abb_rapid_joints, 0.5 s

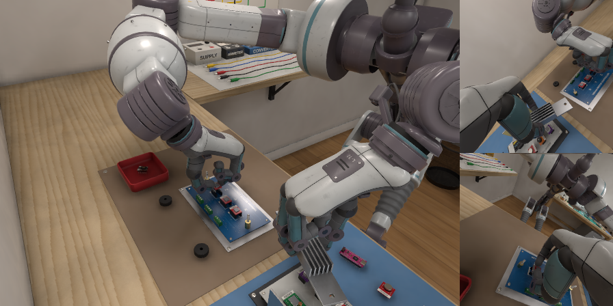R joints -43 140 78 100 133 -93 -105, 627 -119 881, 0 1 -100, -95 31 0, 2, tips 24 41 134, 27 71 136, 8 56 79. L joints 110 52 -57 123 71 -82 33, 683 124 958, 0 1 -100, -85 53 0, 15, tips 21 -33 153, 23 -81 155, 9 -56 79. Torso joints 274. Camera 985 247 1322, -60 -56 -57, -69 72 2
T_ROB_R: MoveAbsJ [-43.1,139.9,78.3,99.7,133.4,-92.8,-104.8], vmax, fine, tool0;
T_ROB_R: g_MoveTo 1.6;
T_ROB_R: Set_thumb [23.9,41.2,133.7];
T_ROB_R: Set_index [26.9,70.7,136.2];
T_ROB_R: Set_middle [8.4,55.7,78.9];
T_ROB_L: MoveAbsJ [110.4,51.7,-57.1,122.6,71.1,-82.0,33.5], vmax, fine, tool0;
T_ROB_L: g_MoveTo 14.8;
T_ROB_L: Set_thumb [21.5,-33.3,152.7];
T_ROB_L: Set_index [23.0,-81.0,154.7];
T_ROB_L: Set_middle [8.9,-56.0,78.6];
Set_torso [274.5];

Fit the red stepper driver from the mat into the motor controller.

T_ROB_R: MoveAbsJ [-43.2,140.0,78.2,99.8,133.1,-92.5,-104.8], vmax, fine, tool0;
T_ROB_R: g_MoveTo 0.0;
T_ROB_R: Set_thumb [25.6,53.5,128.2];
T_ROB_R: Set_index [29.0,59.0,129.9];
T_ROB_R: Set_middle [8.3,55.8,78.8];
T_ROB_L: g_MoveTo 0.1;
T_ROB_L: Set_thumb [24.1,-60.2,144.0];
T_ROB_L: Set_index [28.0,-54.7,145.8];
T_ROB_L: Set_middle [8.9,-56.1,78.6];
